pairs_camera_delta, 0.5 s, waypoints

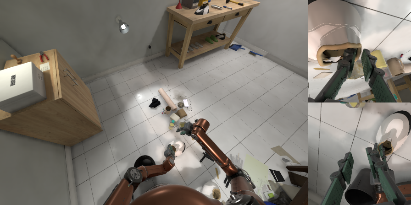R 228 257 896, -31 40 86, 85 52 7, 32. L 172 469 1092, 19 -12 97, -62 -78 3, 17. Head -17 57. Camera 1280, 0 -54 -84

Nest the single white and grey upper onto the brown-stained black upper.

R: position x=+0 y=+0 z=+0 rotation rx=+0.0 ry=+0.0 rz=-0.1 | L: position x=-8 y=-4 z=-43 rotation rx=-0.4 ry=+0.0 rz=+0.0 grip=+1 | head pan=+0.1 tilt=+0.0
